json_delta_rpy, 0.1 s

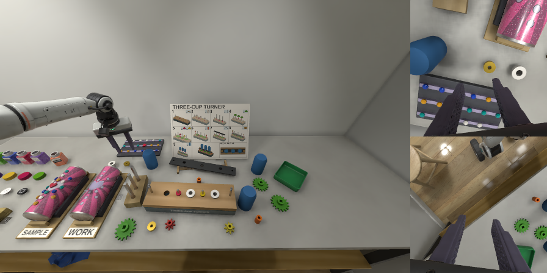R 267 -350 329, 0 0 -100, 61 79 0, 45. L 577 481 112, 13 9 -99, -57 82 0, 49. Base. Head 10 38. Camera 155 14 571, 78 13 -61, 17 -99 0

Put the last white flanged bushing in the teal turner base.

{"left": {"position": {"x": -6.5, "y": 19.6, "z": -9.2}, "rotation": {"roll": -0.2, "pitch": -0.5, "yaw": -0.9}}}
